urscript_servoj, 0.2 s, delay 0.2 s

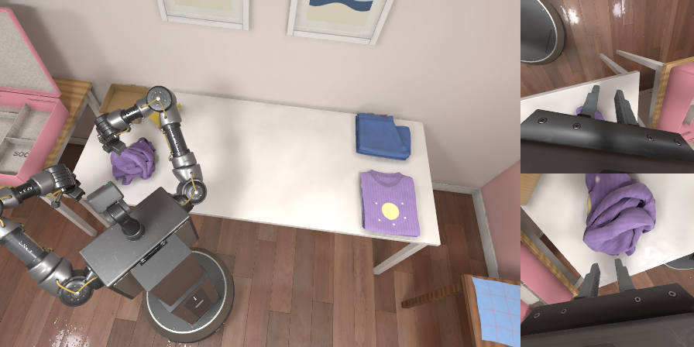R joints 129 25 -117 112 -64 15 72, 536 -171 1011, 25 6 -97, -94 -24 -26, 28. L joints 130 8 -111 117 -67 17 121, 470 82 1009, 24 6 -97, 94 24 25, 28. Torso joints 644. Base. Camera -499 0 2344, 31 -37 -88, -72 -69 4
servoj([2.2446, 0.4324, -2.0388, 1.9491, -1.1095, 0.2576, 1.2508]) # right
rq_move(190) # right
servoj([2.2776, 0.1470, -1.9293, 2.0418, -1.1757, 0.3017, 2.1055]) # left
rq_move(189) # left
set_torso([0.644])
set_base([0.000, 0.000, 0.0000])

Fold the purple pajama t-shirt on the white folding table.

servoj([2.2443, 0.4281, -2.0383, 1.9473, -1.1104, 0.2580, 1.2529]) # right
servoj([2.2770, 0.1525, -1.9306, 2.0452, -1.1752, 0.2988, 2.1036]) # left
set_base([0.000, 0.000, -0.1491])
